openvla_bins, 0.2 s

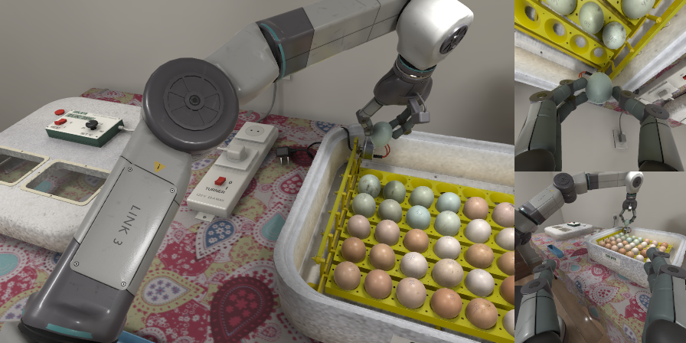R 284 276 209, -38 -46 80, 92 -29 26, 126, tips 0 -75 146, 12 74 147, -12 74 147. L 240 -82 743, -4 53 85, -99 8 -10, 32, tips 0 24 145, 12 -26 147, -12 -24 146. Camera 598, -5 -78 -62

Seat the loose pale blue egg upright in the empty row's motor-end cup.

128 128 128 128 128 128 255 128 128 128 128 128 128 128 128 128 129 144 138 128 128 128 35 128 128 128 128 128 128 128 128 128
